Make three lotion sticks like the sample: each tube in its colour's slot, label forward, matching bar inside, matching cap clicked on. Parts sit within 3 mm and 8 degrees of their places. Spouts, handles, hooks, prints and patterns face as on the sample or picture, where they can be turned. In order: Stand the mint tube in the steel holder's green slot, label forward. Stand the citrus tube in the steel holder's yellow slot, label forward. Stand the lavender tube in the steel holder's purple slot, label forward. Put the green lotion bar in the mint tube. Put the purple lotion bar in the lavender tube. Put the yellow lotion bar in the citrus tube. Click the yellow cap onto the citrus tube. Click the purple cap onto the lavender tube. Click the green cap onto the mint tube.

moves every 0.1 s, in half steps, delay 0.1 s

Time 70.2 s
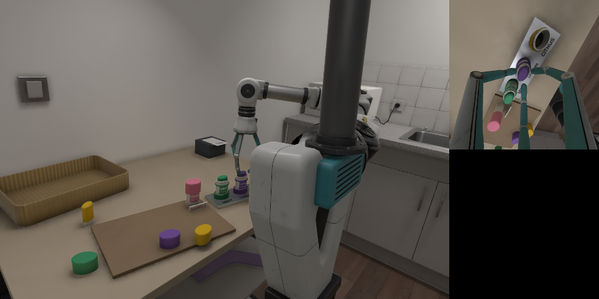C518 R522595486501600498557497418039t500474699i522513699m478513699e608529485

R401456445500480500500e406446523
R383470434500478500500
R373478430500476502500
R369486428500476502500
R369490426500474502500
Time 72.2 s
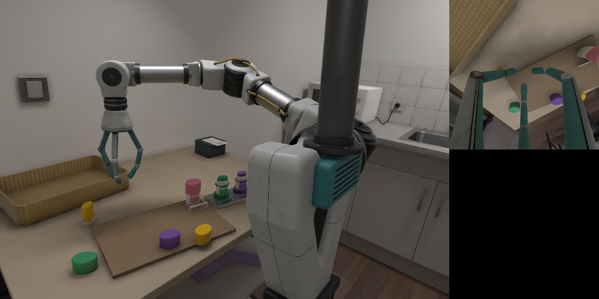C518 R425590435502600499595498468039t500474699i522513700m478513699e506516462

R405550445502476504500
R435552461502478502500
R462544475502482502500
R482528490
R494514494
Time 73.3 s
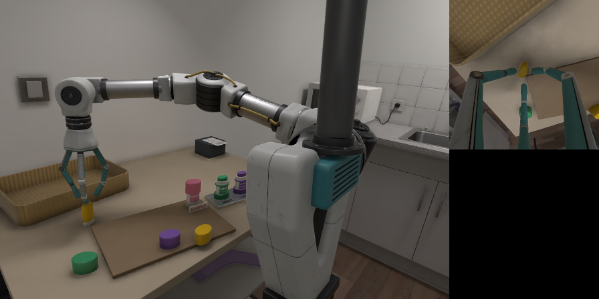C518 R409600427500600500599500484039t500474699i522513700m478513699e495524452

R502530498
R502534498t500502500i497499500m502499500
R500530498t500504500i496498500m504498500
R500522496i496497500m504498500
R500512496t500504500i496498500m504498500
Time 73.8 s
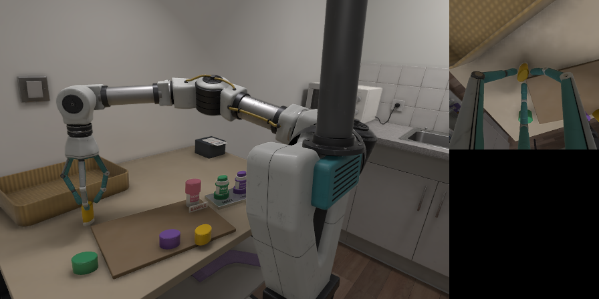C518 R409606427500600500599500484031t500477699i519511700m481511699e495527452

Rt500500501i499500500m501500500
Rt500504499i494497498m506497498
Rt500509497i489493496m511493496
Rt500512496i486491495m514492495
Ri488492496
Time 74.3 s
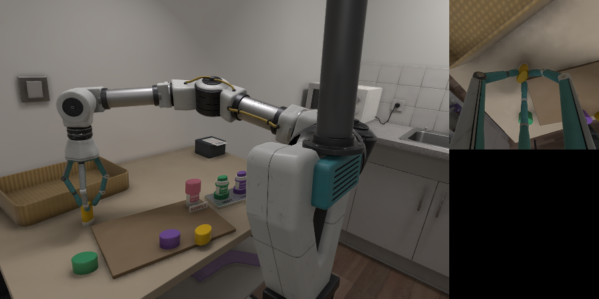C518 R409607427500600500599500484023t500480699i514509698m485509698e495527452

R500496498m511492496
R500484498500502500500
R502466498500506500500
R506434500500510500500
R514406504500514500500
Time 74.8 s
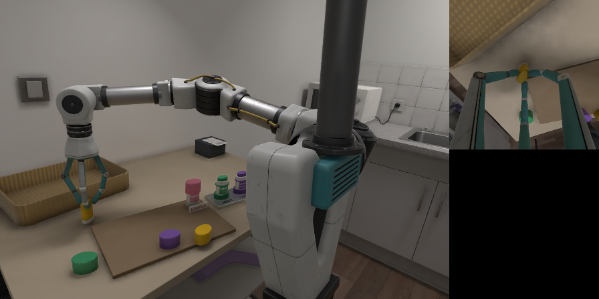C518 R409603427500600500598500482023t500480699i514509698m486509698e495525452

R532384514500516500500
R554374525500518500500m510491496
R577382539500518500500e569426549
R597396549500518500500e585436563
R615418560500518500500e603448576
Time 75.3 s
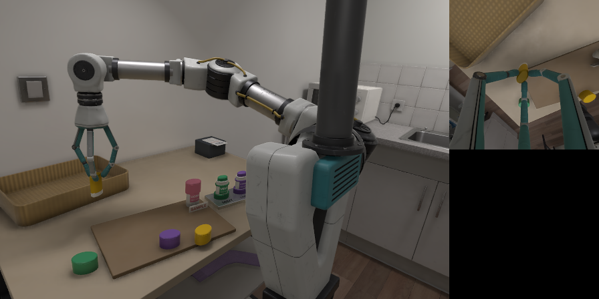C518 R420581433499600500596501471023t500480699i514509698m485509698e505512459

R625438564500518498500e613464580
R631456568500518498500e623474580
R633468570500518498500i490491496m510491496e623482574
R635480570500518498500
R637488570500518498500
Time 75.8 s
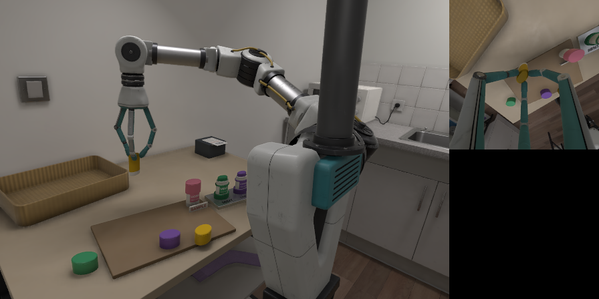C518 R445572446499600501591501459023t500480699i514509698m485509698e529506475

R637494570500518498500
R637496572500518498500
R637496572500518498500
R637498572500518498500e644518534
R637498570500518498500
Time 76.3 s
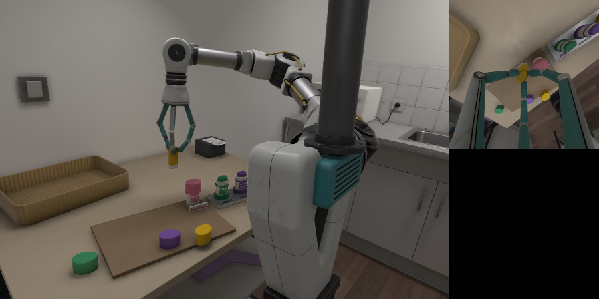C518 R472572461499600501586501448023t500480699i514509698m485509698e557508485

R637498570500518500500
R637498570500518500500
R637498570500518498500
R637498570500518498500
R637498570500518498500e638548488
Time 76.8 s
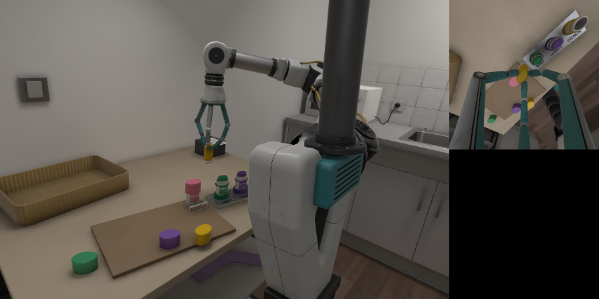C518 R498572476499600500578501438023t500480699i514509698m485509698e586515488

R637502570500518498500t500510497i491491496m509490496e636550480
R637506570502520498500e628554474
R637512570502518498500e624560468
R633516570500518498500
R625526566500518498500
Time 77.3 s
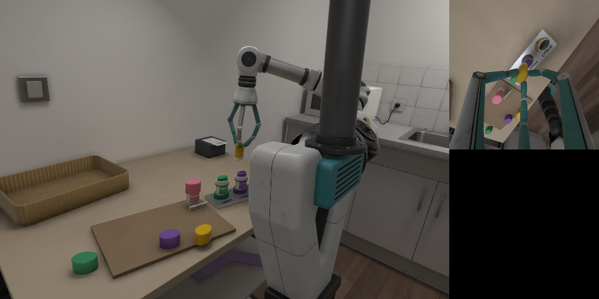C518 R525573490499600500570501429023t500479699i514508698m485508698e611525483

R611536558500518498500
R581540539500516498500
R552538523502514500500
R526526510
R510514502
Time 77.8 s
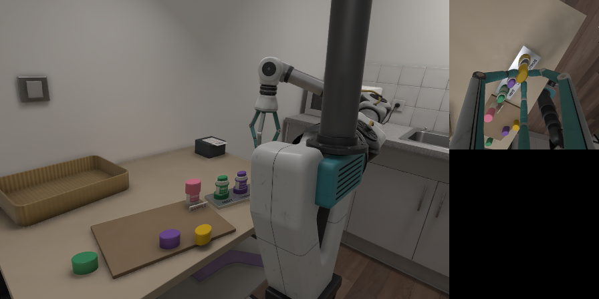C518 R541581499499600500562501422023t500479699i514508698m485508698e623535477

hold
hold
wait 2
R500504496
R502512494
R502522494i492491496
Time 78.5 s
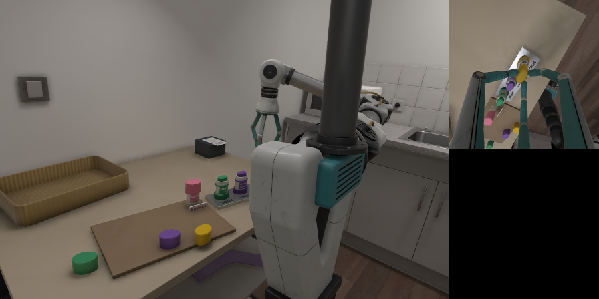C518 R541582499499600501562501421023t500479699i514508698m485508698e624535477

R502526494
R500526496
R500524498
R500528498
R500534496
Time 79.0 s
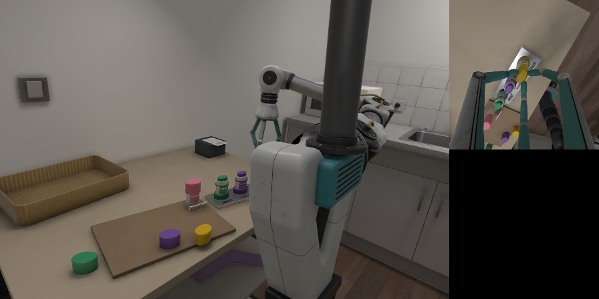C518 R542587499499600501562501421023t500479699i514507698m485508698e625537476

R500546496
R500554496
R500554498
R500548498
R502540498
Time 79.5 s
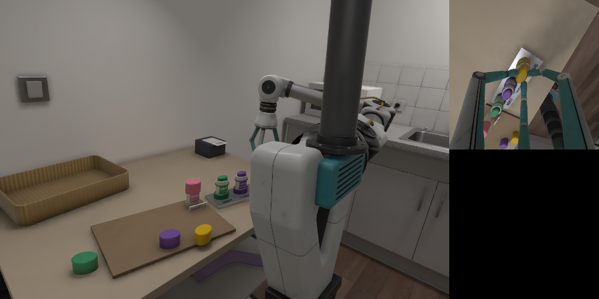C518 R541596499499600501562501421023t500479699i514507698m485508698e627539475

R502532498
R502522496
hold
R500508498
Ri493492498m507491498
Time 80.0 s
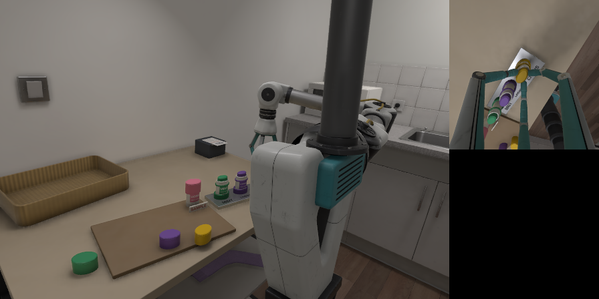C518 R542600499499600501562502421023t500479699i514507698m486507698e627540475

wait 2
R500500498t500506499i496496499m504495499
R500494498t500500499i500500499m501500500
Rt500499500i501500500m499500500
R500494498t500499500i501501500m499501500
Rt500498500i502501500m498501499
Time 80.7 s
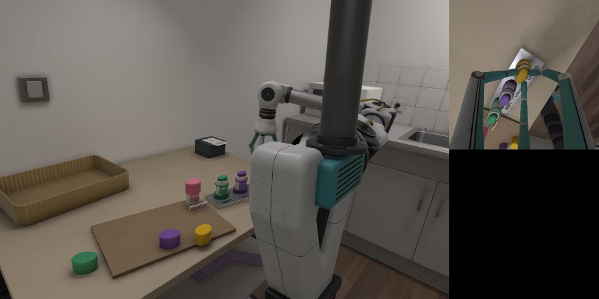C518 R542600499499600501562501421026t500477699i515508698m485508698e627540475

Rt500498500i503501500m498501500
Rt500498500m498501500
Rt500501500
R500494496t500499500i504503500m495503500
R500484496t500492501i510507501m490506501
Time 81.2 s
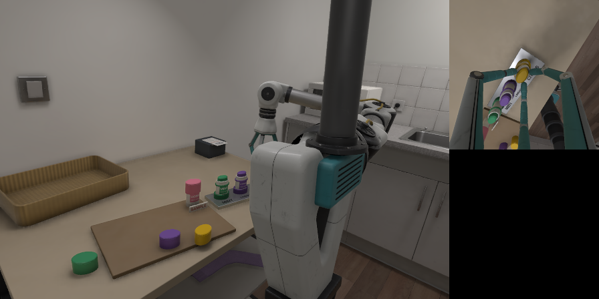C518 R542600499499600501562501421032t500475699i519510698m481510698e627539475

R498470492t500491501i510507501m490506501
R486458474500498500500m493504501
R473452448500496500500
R455458415500492500500t500499500
R442468389500490498500m499501500e462470521
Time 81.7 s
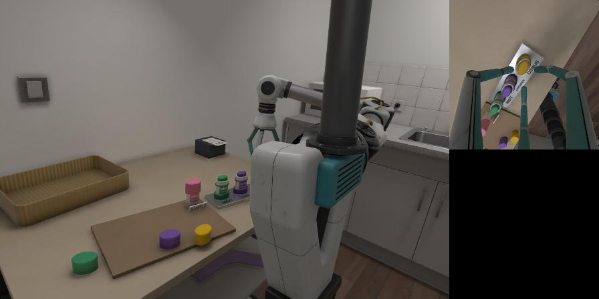C518 R537592491499600501564501423054t500466700i529516699m471516699e624537477

R434480371500486498500e448464527
R430486363498486500500e438458529
R430492361498486500500e430456531
R430494361498486500500e420448531
R430496361498486500500
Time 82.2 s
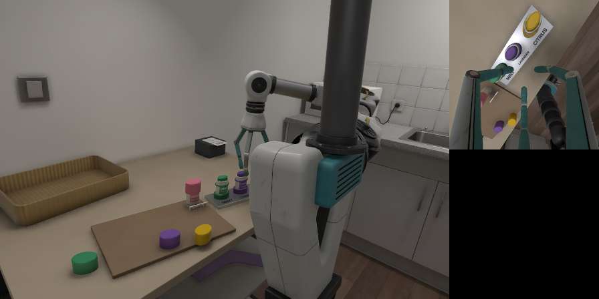C518 R525590468500600501570501429055t500466700i529516699m470517699e611528483

R430498361498486500500
R428500361498486500500
R430504359498484500500e366444518
R428508359498484500500e354442510
R430512361498486500500
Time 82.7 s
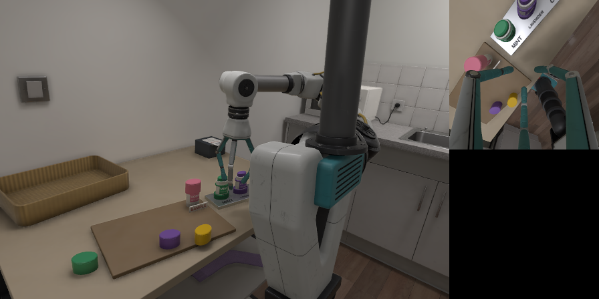C518 R510591441500600501577501436055t500466700i529516699m470517699e584515488

R430520363498486502500
R432530365498486502500
R440546377498486502500e346484476
R450558395498486500500
R465558427498486500500
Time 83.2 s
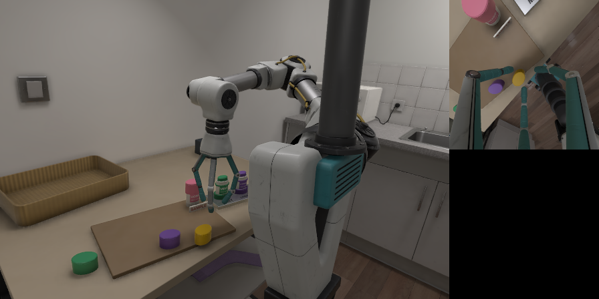C518 R497598416500600501583500444055t500466700i529516699m470517699e551509484

R481550456
R492532480498492502500
R498516490500496502500
hold
hold
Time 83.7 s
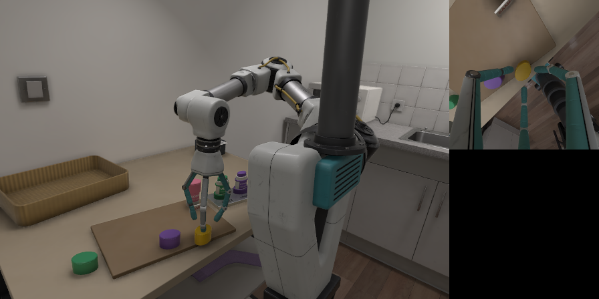C518 R495604411500600500585500448055t500466700i529516699m470517699e542511483

hold
hold
R500510498
R500522498
R500534498
R500538498t500503500i498499500m502499500
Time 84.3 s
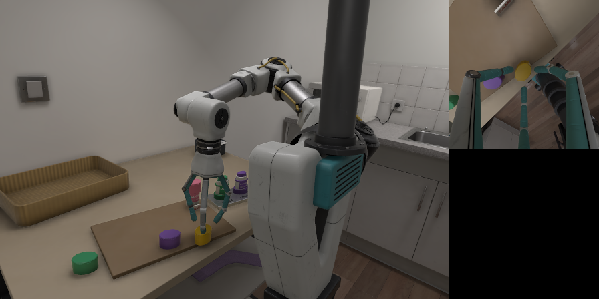C518 R495607411500600500585500448055t500466700i529516699m470517699e541512483

R500534496t500505500i497498500m504498500
R500524496t500505500i497498500
Rt500505500i496498500m504498500
Rm504498500
Rt500503500
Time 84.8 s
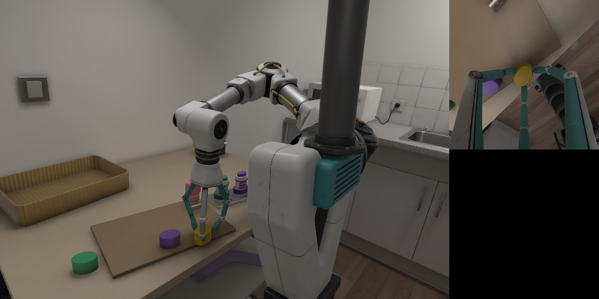C518 R495612411500600500585500448044t500473700i525514699m475515699e539515483

R500500498t500509497i489494497m511493497
Rt500517495i480488494m520488494
Rt500519494i477486492m523486492
hold
Rt500517495
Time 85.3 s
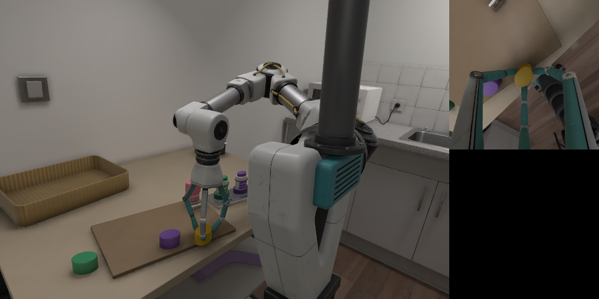C518 R495612411500600500585500448040t500475699i523514699m477514699e539515483

R500492498i479486493
R500482498
R502458500500502500500e526476502
R506430506500504500500
R514408522500506500500
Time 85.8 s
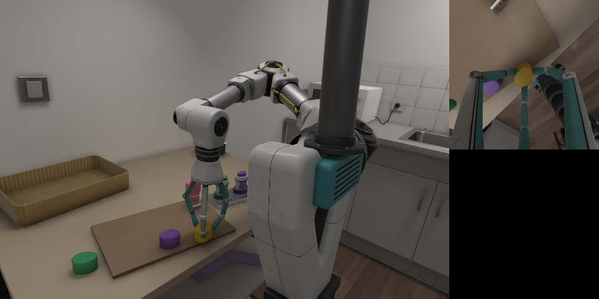C518 R495607412500600500585500447040t500475699i523514699m477515699e542512483

R525396544500508500500
R539402571500512500500
R551414593500514500500
R558434607500514498500e662518520
R562448615500514498500e664532514
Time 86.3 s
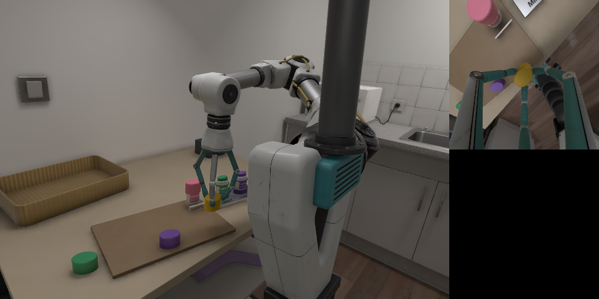C518 R503589428499600500580500440040t500475699i523514699m477515699e566509487

R564464619500514498500e662542506
R566474621500514500500e658554498
R568482623500514500500t500516496m521485492e648556488
R568490625502514498500e636564486
R568494625502514498500e620560478
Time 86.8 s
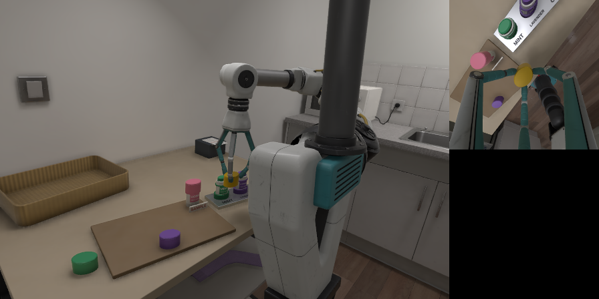C518 R516585453499600499574500433040t500475699i523513699m477514699e596519486

R566496625502514498500
R566498625502514498500i480487493
R568500625502514498500
R568500625502514500500
R568502625502514500500
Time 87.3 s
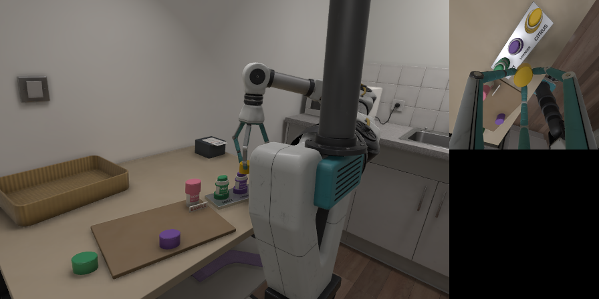C518 R528585475500600499568500427040t500475699i523513699m477514699e615530482

R566504621502514500500
R562506611502514498500
R553508593502514498500
R537510567502512498500
R523510540
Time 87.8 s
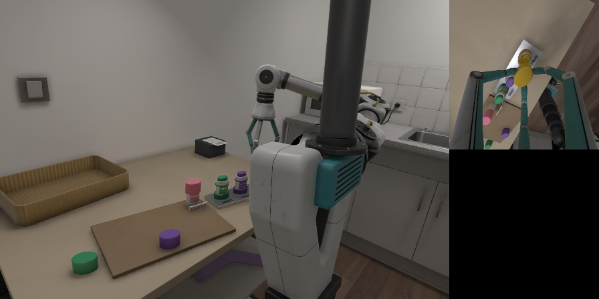C518 R539586497500600499561499421040t500475699i523513699m477514699e623536478

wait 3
R500498498
Rt500516496i481487494m520486493
hold
R500504496
R500514496t500515496
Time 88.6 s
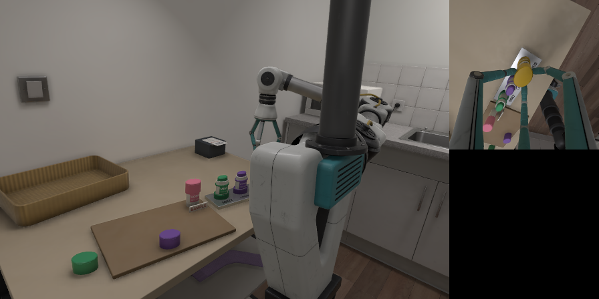C518 R541588500500600500560500420040t500474699i523513699m477514699e624536477

R502526496m519486493
R502536496i482487494
R500538496
R500532496
R500526496
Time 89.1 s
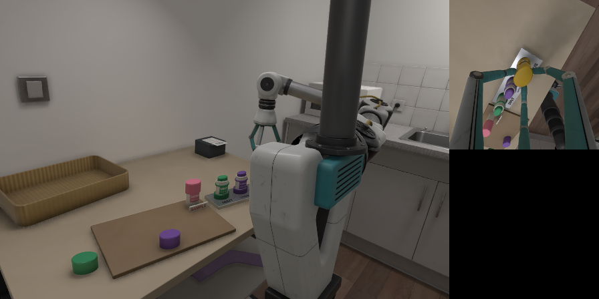C518 R541594499500600500560499420040t500474699i523513699m477513699e625538477

R500524496t500516496i481487493m520486493
R500524496
R500526498
R500526498
R500524498
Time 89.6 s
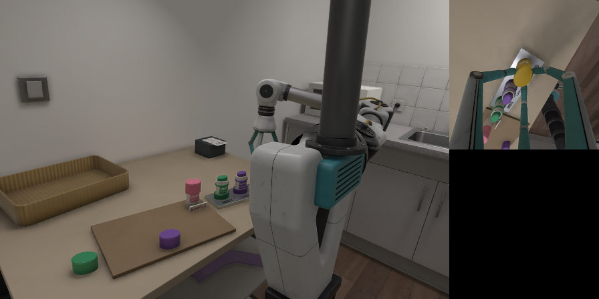C518 R541598499500600500560500420040t500474699i523513698m477513699e626539476

R500526498t500517495i480487493m520485492
Rt500519494i478488493m522487492
Rm522487493
hold
hold
